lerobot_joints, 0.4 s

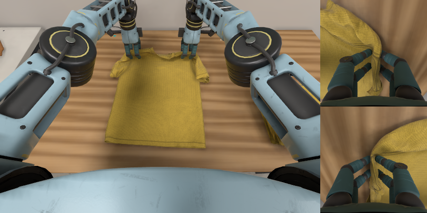R joints 89 -5 -120 13 -59 83 16, 634 -121 31, -3 3 -100, -100 0 3, 4, tips 18 -10 130, 19 10 131, -19 9 131, -19 -10 131. L joints 89 -5 -119 13 -59 83 17, 634 116 32, -3 -4 -100, 100 0 -3, 6, tips 19 11 131, 19 -10 131, -19 -11 131, -19 11 131. Torso joints 613. Base. Head 0 62. Camera 120 0 493, 47 0 -88, 0 -100 0
{"right_j1.pos": 88.6, "right_j2.pos": -4.7, "right_j3.pos": -119.5, "right_j4.pos": 13.0, "right_j5.pos": -59.1, "right_j6.pos": 83.5, "right_j7.pos": 15.7, "right_grip.pos": 4, "right_thumb_x.pos": 18.4, "right_thumb_y.pos": -10.0, "right_thumb_z.pos": 130.5, "right_index_x.pos": 18.6, "right_index_y.pos": 10.3, "right_index_z.pos": 130.9, "right_middle_x.pos": -18.6, "right_middle_y.pos": 9.5, "right_middle_z.pos": 130.7, "right_ring_x.pos": -18.6, "right_ring_y.pos": -10.0, "right_ring_z.pos": 130.9, "left_j1.pos": 88.8, "left_j2.pos": -5.0, "left_j3.pos": -119.5, "left_j4.pos": 13.4, "left_j5.pos": -59.0, "left_j6.pos": 83.3, "left_j7.pos": 16.5, "left_grip.pos": 5, "left_thumb_x.pos": 18.7, "left_thumb_y.pos": 11.4, "left_thumb_z.pos": 130.8, "left_index_x.pos": 18.6, "left_index_y.pos": -10.5, "left_index_z.pos": 130.8, "left_middle_x.pos": -18.6, "left_middle_y.pos": -10.5, "left_middle_z.pos": 130.6, "left_ring_x.pos": -18.6, "left_ring_y.pos": 10.7, "left_ring_z.pos": 130.5, "t1.pos": 612.8, "forward.pos": 0.0, "left.pos": 0.0, "turn_left.pos": 0.0, "pan.pos": 0.1, "tilt.pos": 62.0}

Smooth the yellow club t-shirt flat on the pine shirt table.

{"right_j1.pos": 88.9, "right_j2.pos": -4.1, "right_j3.pos": -119.6, "right_j4.pos": 14.5, "right_j5.pos": -59.2, "right_j6.pos": 82.9, "right_j7.pos": 16.4, "right_grip.pos": 13, "right_thumb_x.pos": 18.4, "right_thumb_y.pos": -15.4, "right_thumb_z.pos": 130.3, "right_index_x.pos": 18.6, "right_index_y.pos": 15.1, "right_index_z.pos": 130.8, "right_middle_x.pos": -18.6, "right_middle_y.pos": 15.3, "right_middle_z.pos": 130.6, "right_ring_x.pos": -18.6, "right_ring_y.pos": -15.3, "right_ring_z.pos": 130.6, "left_j1.pos": 88.1, "left_j2.pos": -6.1, "left_j3.pos": -119.7, "left_j4.pos": 11.4, "left_j5.pos": -59.2, "left_j6.pos": 83.3, "left_j7.pos": 15.9, "left_grip.pos": 13, "left_thumb_x.pos": 18.7, "left_thumb_y.pos": 15.4, "left_thumb_z.pos": 131.2, "left_index_x.pos": 18.6, "left_index_y.pos": -14.8, "left_index_z.pos": 130.6, "left_middle_x.pos": -18.6, "left_middle_y.pos": -14.9, "left_middle_z.pos": 130.9, "left_ring_x.pos": -18.6, "left_ring_y.pos": 14.8, "left_ring_z.pos": 130.7, "t1.pos": 613.3, "forward.pos": -0.1, "left.pos": 0.0, "turn_left.pos": 0.0, "pan.pos": 0.1, "tilt.pos": 62.0}
